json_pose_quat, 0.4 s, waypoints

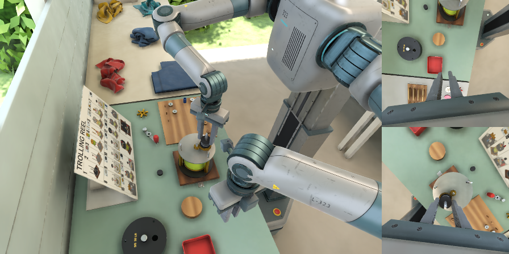R 414 100 174, 0 0 -100, 69 -73 0, 41. L 452 431 265, 0 0 -100, -97 -25 0, 19. Base. Camera 626 639 874, -18 -65 -74, -97 23 3
{"right": {"position": [0.414, 0.100, 0.174], "rotation": [0.000, -0.929, -0.369, 0.000], "gripper": 0.041}, "left": {"position": [0.452, 0.431, 0.265], "rotation": [0.001, -0.790, 0.613, 0.001], "gripper": 0.019}, "base": [0.000, 0.000, 0.000]}

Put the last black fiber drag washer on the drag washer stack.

{"right": {"position": [0.414, 0.100, 0.161], "gripper": 0.031}}
